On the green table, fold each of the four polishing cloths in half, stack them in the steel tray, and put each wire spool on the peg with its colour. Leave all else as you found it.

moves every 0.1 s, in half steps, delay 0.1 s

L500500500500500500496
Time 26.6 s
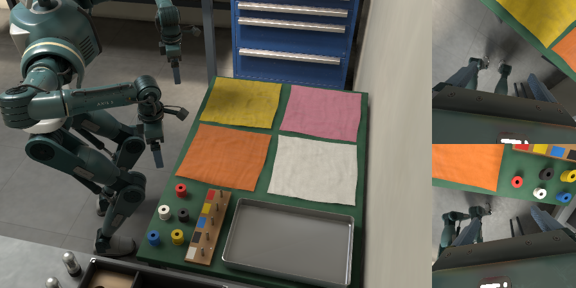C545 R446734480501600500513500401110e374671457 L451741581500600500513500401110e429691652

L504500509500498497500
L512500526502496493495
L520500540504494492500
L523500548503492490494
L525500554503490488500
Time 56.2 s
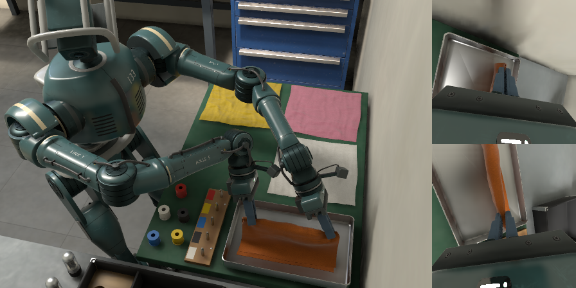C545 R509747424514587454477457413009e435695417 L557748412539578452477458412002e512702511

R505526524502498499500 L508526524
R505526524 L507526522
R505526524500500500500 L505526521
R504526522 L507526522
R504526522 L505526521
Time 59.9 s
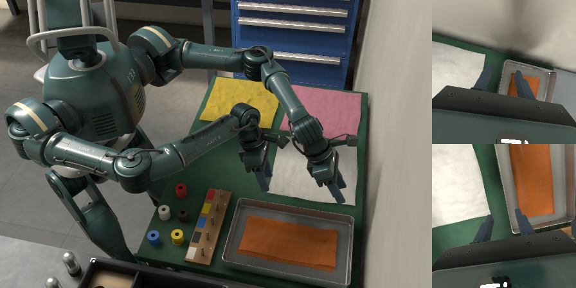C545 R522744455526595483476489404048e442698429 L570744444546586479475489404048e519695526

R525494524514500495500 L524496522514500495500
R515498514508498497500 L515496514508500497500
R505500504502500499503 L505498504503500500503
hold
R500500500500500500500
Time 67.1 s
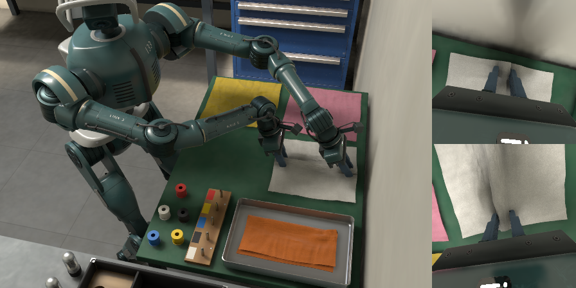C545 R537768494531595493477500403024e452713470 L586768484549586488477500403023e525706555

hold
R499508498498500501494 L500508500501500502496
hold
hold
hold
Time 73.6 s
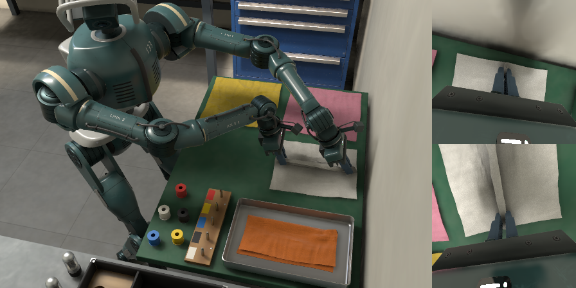C545 R537767494530595493476500403009e452711470 L586767484548587488477500403003e525705556

R497464500 L499462498
R499462498 L499460498
R496460498 L496460498
R496458498 L496458498
R495458496 L495456496
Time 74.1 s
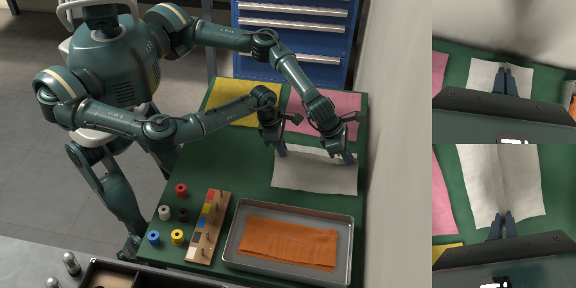C545 R537756494530595493476500403009e452706468 L585757483548587488477500403002e526700557

R495458496498500501500 L495456496
R494458495497500502500 L494456495497500500500
R491456494494500502500 L491456494493500500500
R488456491492502503500 L488456494491502502500
R486458491492502503500 L486458491494502502500
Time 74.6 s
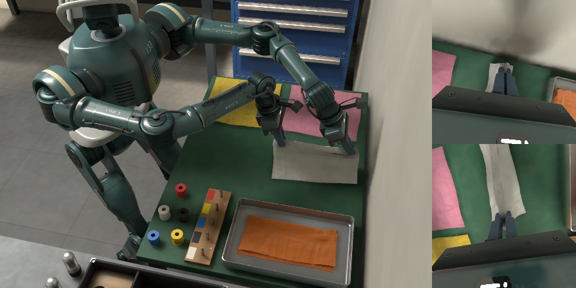C545 R535746493529595491477498403009e452700466 L584746482548587487477498403002e527695559

R484460492494500502500e494468489 L484458489494500502500
R484462489494500502500e494468489 L480462487494500502500
R483464487494502502500e496478491 L480462487494502502500
R482466489495502504500e492482489 L480466487494502502500
R483470487495500504500 L483470487494500502500
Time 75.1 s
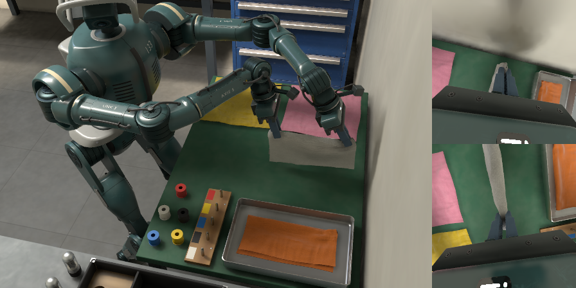C545 R531733490527595484476491403009e451693464 L578733479546586480475491403002e527690560

R484472489494500502500 L483472487494500502500
R486476491 L484476489
R487482492497502502500 L487480492497500500500
R492490496 L492488493497500500500
R497496500
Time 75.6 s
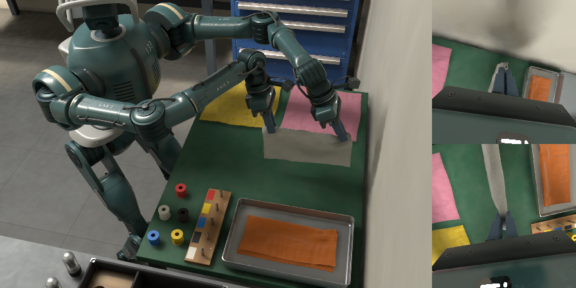C545 R526726487525595480475487404009e449689461 L574726476546586476475487404002e526687560

hold
hold
hold
hold
hold
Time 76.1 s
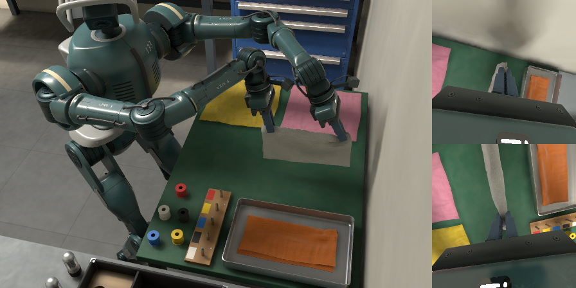C545 R526726487525595480475486404009e449688461 L574726476546586476475486404002e526687560

hold
hold
hold
hold
B502496500
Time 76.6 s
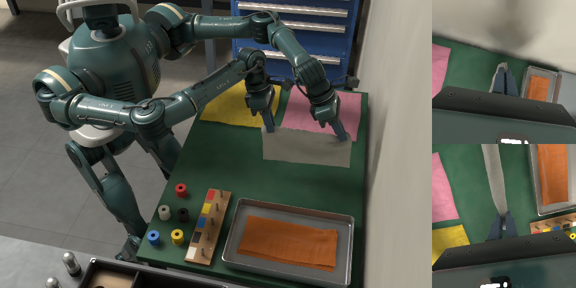C545 R526726487525595480475486404009e449688461 L574726476546586476475486404002e526687560

B505490500
L499500498 B508483499
B512477499
B514472499
B516469500
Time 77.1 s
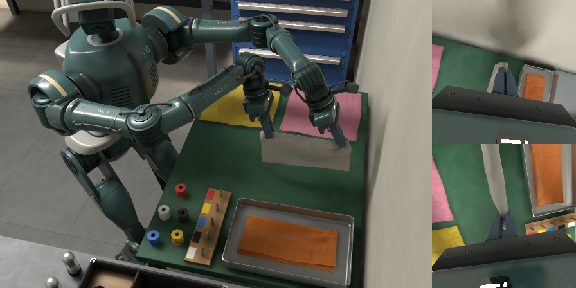C545 R524726480525595480475486404009e447688454 L572726468545586476475486404002e525687553

B516467499
B516467499
B515470499
B513474500
B511479500
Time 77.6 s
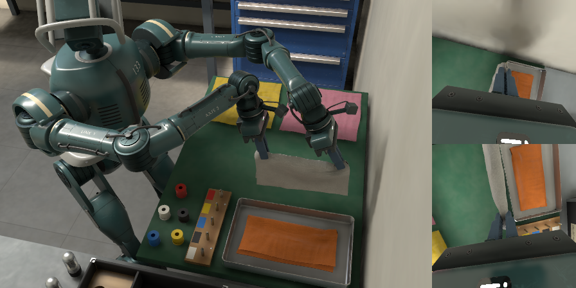C545 R519726460525595480474486404009e443688435 L567726449545586476475486404002e520687533

B508485499
B504492499
hold
hold
hold
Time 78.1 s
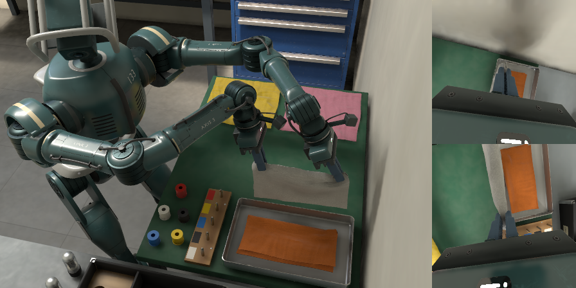C545 R517726452525595480474486404009e441688427 L565726440545586476475486404002e518687525

hold
hold
hold
hold
hold
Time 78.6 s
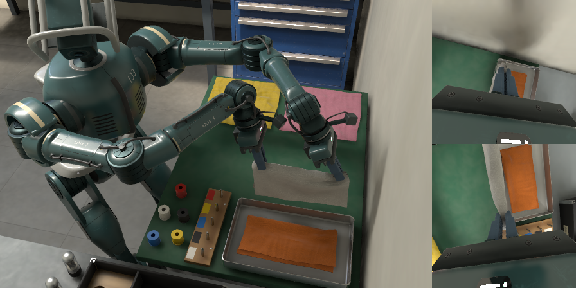C545 R518726453524595480474486404009e441688427 L565726441545586476475486404002e518687526

R496500488498500501500 L496500488497500500500
R493500473496500501500 L493500473496500501500
R490500463494500502500 L490500463494500502500
R489502458492500503500 L489500458492500503500
R489502456492500503500 L488502457491500502500
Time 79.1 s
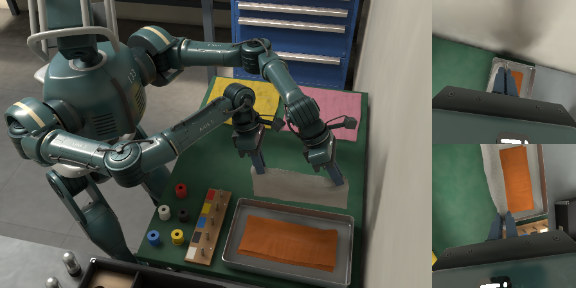C545 R516726448524594477474483405009e439688424 L564726436545585473475483405002e517687522

R487502452490500503500 L487502455491500502500
R486502451490500503500 L487504452490500503500
R488502450491500504500 L488504450488500501500
R488504450491500504500 L488504450488500501500
R489506451490500503500 L487504452490500503500
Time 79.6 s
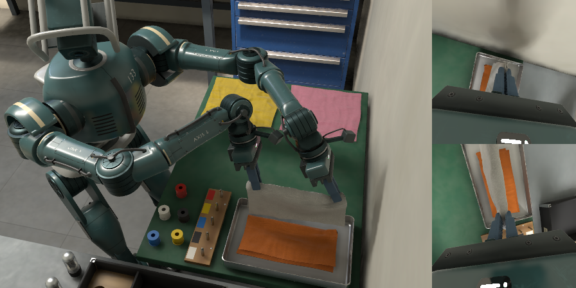C545 R512726435521593469475474407009e436688418 L560726423543584466476474406002e514689513

R487506452490500503500 L488506454490500503500
R488506454490500503500e487492482 L488508454490500503500
R491510457490500503500 L488512457490500503500
R491516462490500503500 L489516461490500503500
R491524467492500503500 L492522466491500502500
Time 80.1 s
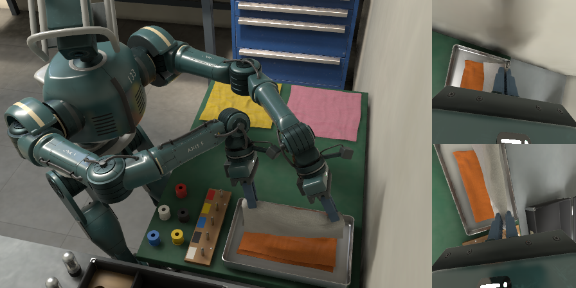C545 R509728422518590460476465410009e432688413 L557729410541581458477465409002e508691504

R491528472494498502500 L495528469491500502500
R493526473494500502500 L494526475493500500500
R495522479494500502500 L496520481494500499500
R497512490 L497512490
R499504496 L499504496498500501500
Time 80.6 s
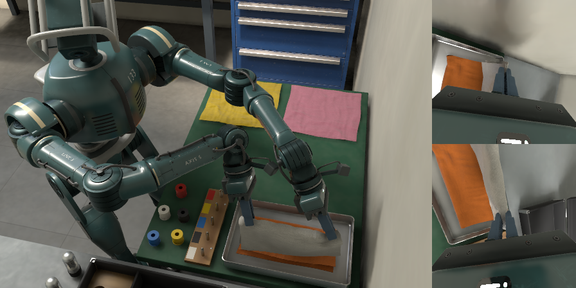C545 R507735414516587454477458412009e430691410 L555735403540578453477458412002e505695498

hold
hold
hold
hold
R499508498 L499508498
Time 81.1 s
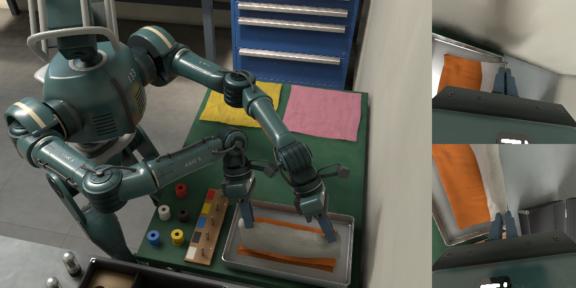C545 R507735413516587454478458412009e429691410 L555735402539578452477458412002e504696498

R500516497 L499516496
R500520497 L499520496
R500518500 L500520500
R502518509 L504518509
R503518518 L506518518
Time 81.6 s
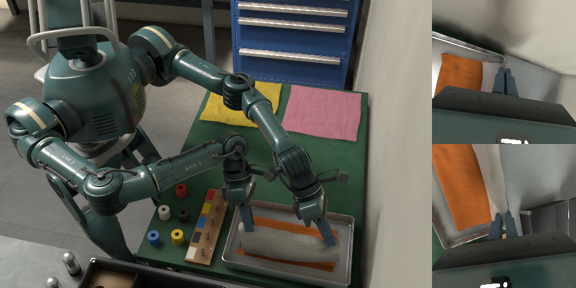C545 R507739413516587454477458412009e429693409 L554739401539578452477458412002e504698497

R505518521 L505518521
R505518524 L505518524
R506518525 L506518525
R507518527 L507518527
R507518527 L507520527
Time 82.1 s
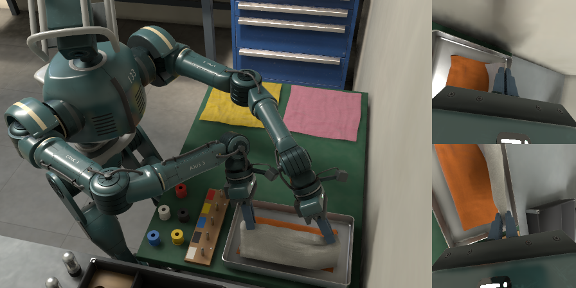C545 R508744419516587454478458412009e432696412 L556744407540578452477458412002e509700505

R506520528 L507520527
R506522525 L506520525
R506522525 L506522525
R506522525 L506524525
R506522525 L505524524
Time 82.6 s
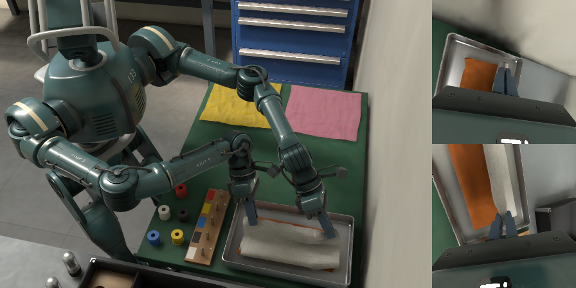C545 R510749425516587454477458412009e435699417 L558749414539578452477458412002e514703513

R505522524e509506516 L507522522
R505522524e510508517 L507522522
R504522522e509508516 L507522522
R504522522 L507520522
R505518521 L505518521
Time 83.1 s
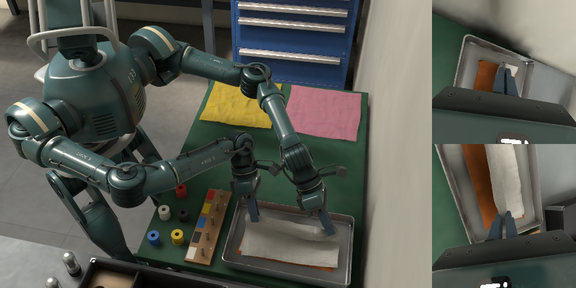C545 R512756432516587454478457412009e438702421 L560756421539578452477458412002e517705519

R505516521 L504516519
R504516519 L503516518
R505514516 L505514516
R504512515 L504512515
R502510513 L504510512
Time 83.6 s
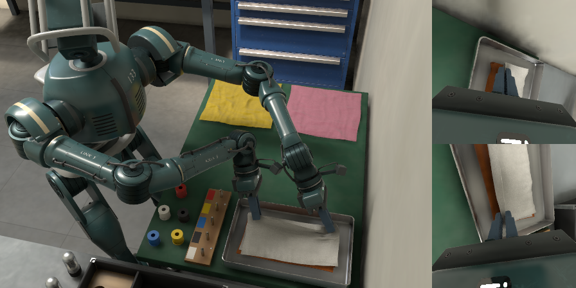C545 R513761438516587454477458412009e440704426 L561761426539578452477458412002e518707524

L503506508
hold
R500500500
hold
R501500502500500500510 L500500500500500500512
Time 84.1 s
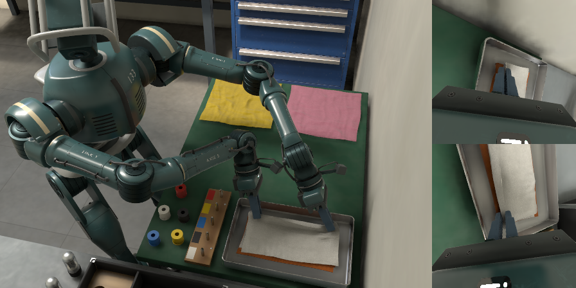C545 R514762439516587454477457412009e441705427 L562762428539578452477458412002e519708526

R500498500500500500505 L500498500
R500498500500500500513 L500496500500500500517
R500496500 L500496500
R500496500 L500496500
hold
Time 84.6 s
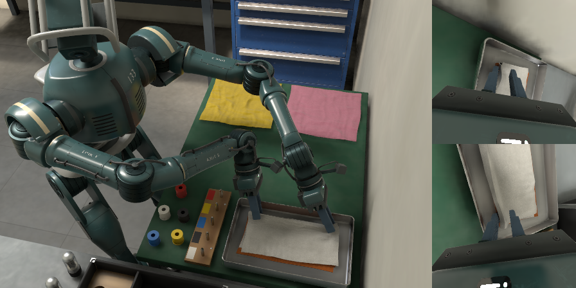C545 R514762440516587454477457412025e441705427 L562762428539579452477458412024e519708526

R500496500 L500494500
R501480504 L501482504
R500464510 L500466510500500500503
R499456516500500500503 L498456514
R497456517502500499505 L497456517500500500505
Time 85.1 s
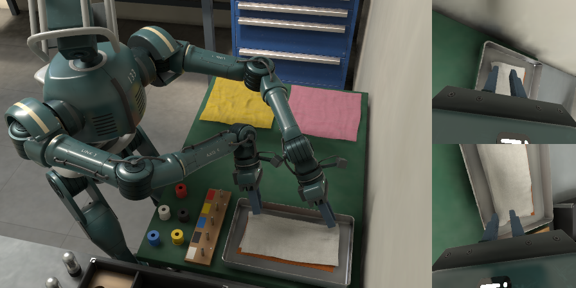C545 R514757441516587454477458412025e441703427 L562757429539578452477458412025e519706527

R495464521504500499500 L497462520504500499500
R492472523509500498504 L495472524509500498503
R486480528513500498500 L487480527513500498500
R478482531518502497504e492492479 L479484533516500495505
R471484539519502496500 L472484536520502493500
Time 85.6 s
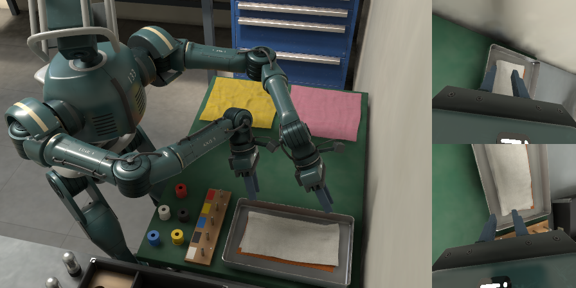C545 R511748448518590461477465409037e441699426 L559748436541581458476465409037e521700532

R465484541519502496504 L466486538521502495503
R456490545520502497500 L461488541521500495500
R452492546519500496503 L455490543519500496504
R449492548519500496500 L449492545519500496500
R446494548518502497503 L446494545519500496503
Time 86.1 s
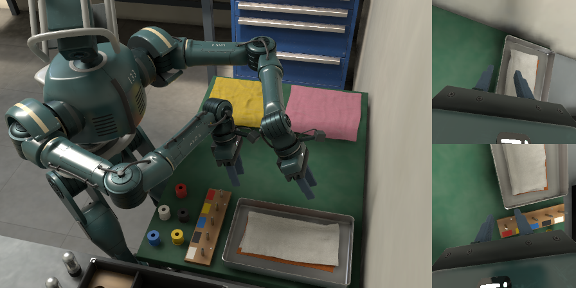C545 R500744460522595478475484405045e437701420 L549744447545585473474484405045e522695537

R445496546516502498500 L447496542518500497500
R448498544516500498503e488508484 L451498541515500496500
R453498540513500498500e489506486 L454500539513500498500
R459498533512500499500e494514495 L461500531512500499500
R476500518e497514500 L476500518
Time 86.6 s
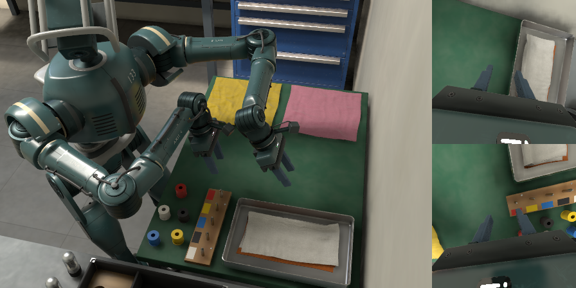C545 R486743472525596491474498404051e434704415 L535743459548586485473498404048e522691541

R492502506e500502500 L491500504503500500503
hold
R502500499500500500500
hold
hold
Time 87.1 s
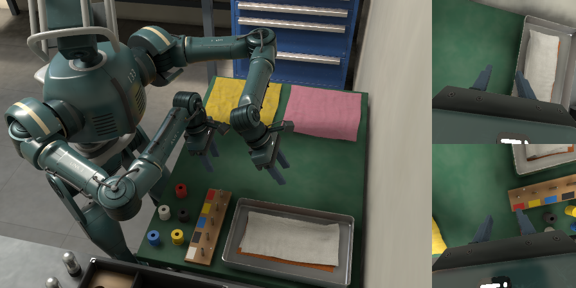C545 R484743473525597493473500404051e433705415 L533743460548587487473501404051e522691541

R500500500
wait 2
B499501500
B497504500
B493508500
B490512501
B487516501
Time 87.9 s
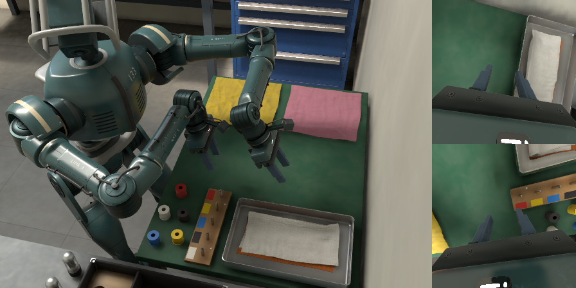C545 R484743476525597493473500404051e433705417 L533743463548587487473501404051e522691543

B483520501
L501500502 B480523501
B478526502
B476529502
B473531502
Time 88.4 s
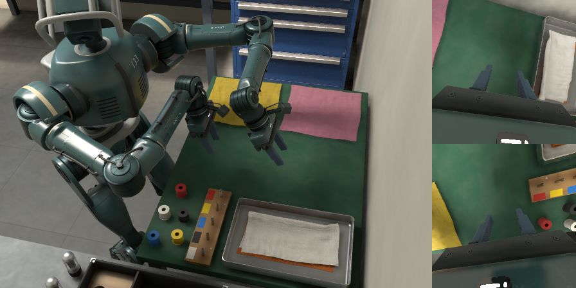C545 R484743493525597493474500403051e434705432 L533743480548587487474501403051e522691559

B471533502
B470535502
B469536502
B468537502
B468538502
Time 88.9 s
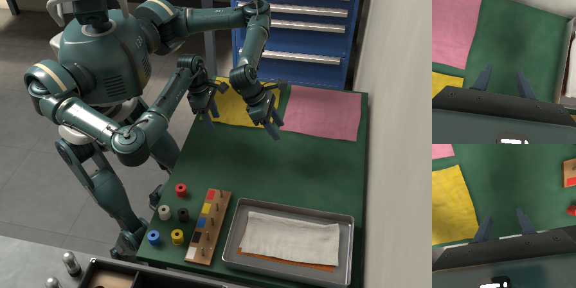C545 R484743519525597493475500403051e434705457 L533743506548587488475500403051e521691584

B468538502
R501500502 B469537502
B470536502
B470534502
B471533502
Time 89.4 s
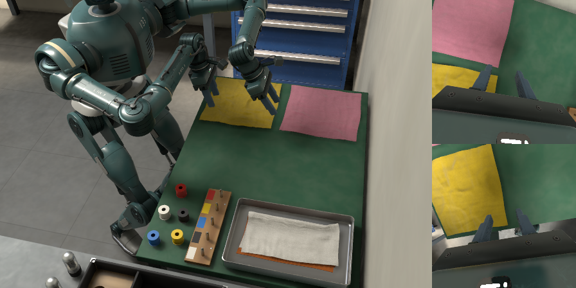C545 R484743544525597494475500403051e434705484 L533743532548587488475500403051e520691612

B474531502
B476528502
B478525501
B481522501
B484519501
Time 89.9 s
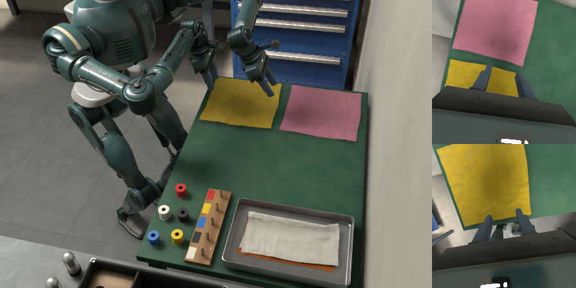C545 R484743566525597494476500403051e434705506 L533743554548587488476500403051e519691635

B487515501
B491511501
B494507500
B497503500
hold
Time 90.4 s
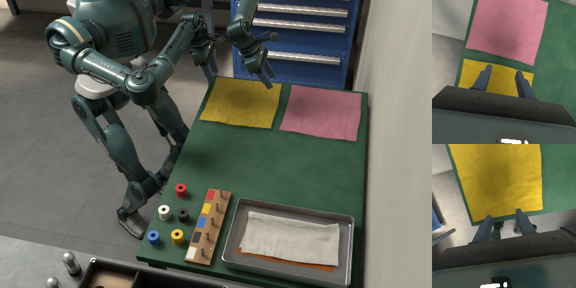C545 R483743577525597494476500403051e434705516 L533743565549587488476500403051e519691645

hold
hold
hold
R500510500 L500510500
R503522500 L501522502
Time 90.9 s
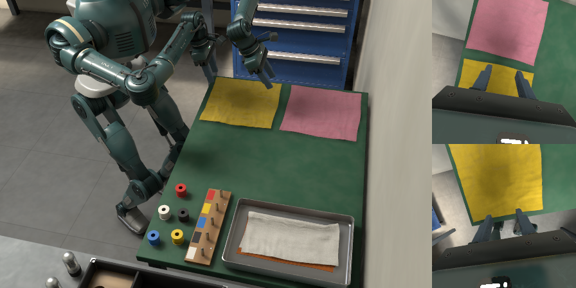C545 R483743577525597494476500403051e434705516 L533743565549587488476500403051e519691645

R504534502 L501536502
R504544502 L502546503
R504552502 L503552500
R504554502 L504554502
R504550502 L501552502
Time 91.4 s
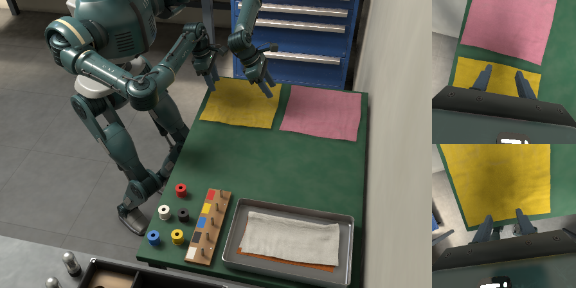C545 R484755577525597494476500403051e434711517 L533755565549587489476500403051e519695645

R504544502 L501546502
R503536500 L501538502
R503530500 L501530502
R503522500 L500522500
R500518500 L500518500
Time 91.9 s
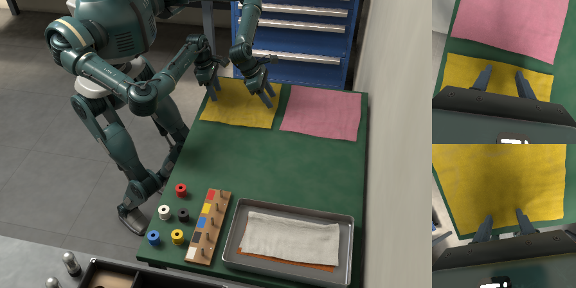C545 R485765577525597494476500403051e433717517 L533766566548587489476500403051e519701644

R500514500 L500512500
R500510500 L500510500
R500506500 L500508500
R500506500 L500506500
L500506500500500500497
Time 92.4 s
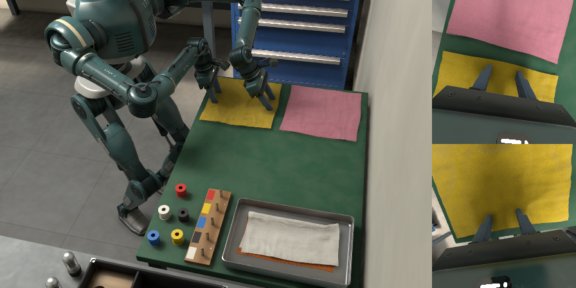C545 R485768577525597494476500403051e432718518 L533768566549587488476500403051e519702644

hold
hold
hold
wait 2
R500506500500500500496 L501506502500500500497
L501506502500500500496
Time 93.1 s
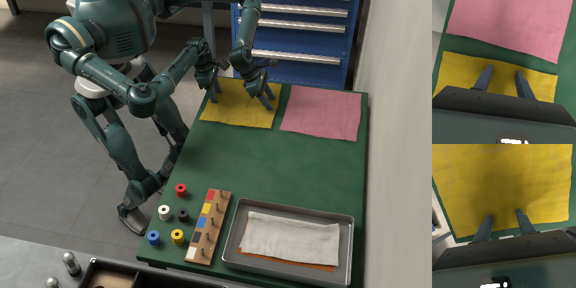C545 R485768577525597494476500403051e432718518 L533768566549586488476500403048e519702644

hold
hold
R500506500501500502495 L500506500501500502497
hold
hold
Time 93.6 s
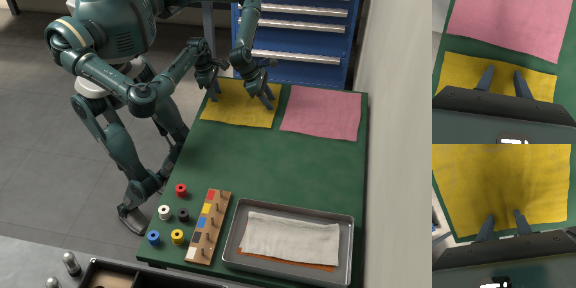C545 R485768577525597494476500403043e432719518 L533768566549586488476500403042e519702644

hold
R500506500500500500497 L500506500498500501497
hold
L501506502501500502500
hold
R500506500501500502495 L500506500500500500497
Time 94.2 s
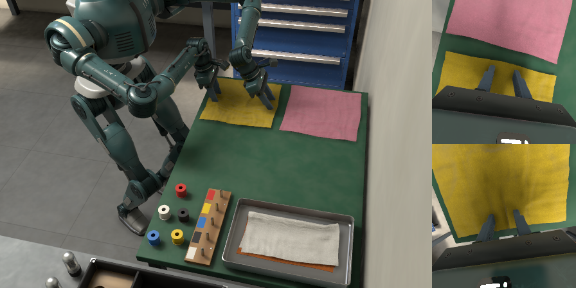C545 R485768577526596494476500403040e432719518 L533768566549586488476500403039e519702644

hold
hold
hold
R500506500500500500497 L501506502501500502495
R500506500500500500497
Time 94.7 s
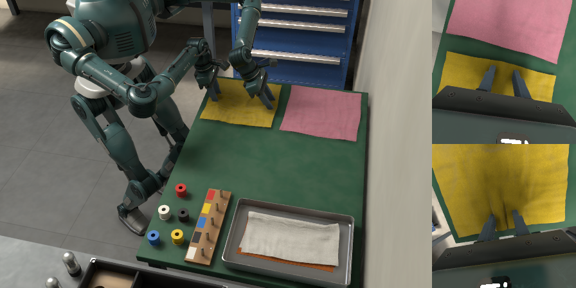C545 R485768577525597494476500403034e432719517 L533768566549586488476500403033e519702644

hold
hold
R500506500501500502495 L500506500500500500497
hold
hold
hold
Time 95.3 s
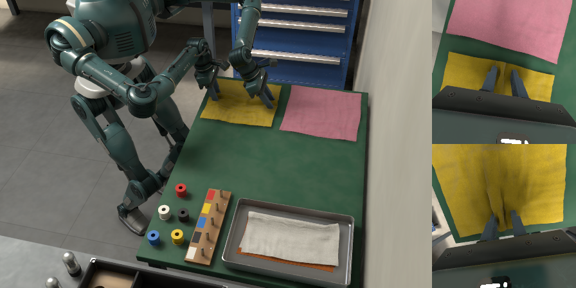C545 R485768577525597494476500403029e432719517 L533768566549586488476500403029e519702644

R500506500500500500496 L501506502500500503496
hold
hold
L500506500
R498506501500500500496 L500506500500500500496
